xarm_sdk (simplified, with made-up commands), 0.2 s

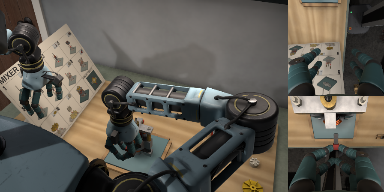R 356 -84 134, 0 -1 -100, -5 -100 1, 8, tips 18 -12 130, 19 12 130, -19 2 128, -19 -8 129. L 392 194 215, 1 0 -100, -100 6 -1, 74, tips 18 45 131, 19 -45 131, -19 -45 131, -19 45 131. Base. Camera -116 -324 780, 72 27 -64, 34 -94 -1
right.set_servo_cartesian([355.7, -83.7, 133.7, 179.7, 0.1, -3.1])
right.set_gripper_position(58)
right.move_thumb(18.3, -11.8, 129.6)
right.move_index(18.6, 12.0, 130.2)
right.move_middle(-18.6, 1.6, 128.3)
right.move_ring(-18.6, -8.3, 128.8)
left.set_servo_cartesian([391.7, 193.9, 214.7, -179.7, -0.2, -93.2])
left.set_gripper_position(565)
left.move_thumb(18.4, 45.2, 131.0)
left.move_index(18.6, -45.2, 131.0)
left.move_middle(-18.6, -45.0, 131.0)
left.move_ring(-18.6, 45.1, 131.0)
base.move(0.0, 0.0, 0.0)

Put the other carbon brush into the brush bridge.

right.set_servo_cartesian([354.6, -72.9, 133.3, 180.2, 0.1, -3.1])
right.set_gripper_position(0)
right.move_thumb(18.4, 6.5, 120.7)
right.move_index(18.6, -16.8, 113.8)
right.move_middle(-18.6, -20.4, 113.2)
right.move_ring(-18.6, 17.2, 113.7)
left.set_servo_cartesian([391.4, 194.2, 214.7, -179.7, -0.3, -93.2])
left.set_gripper_position(568)
left.move_thumb(18.2, 45.6, 130.5)
left.move_index(18.6, -45.5, 131.0)
left.move_middle(-18.6, -45.0, 130.9)
base.move(-0.2, -0.2, 0.0)
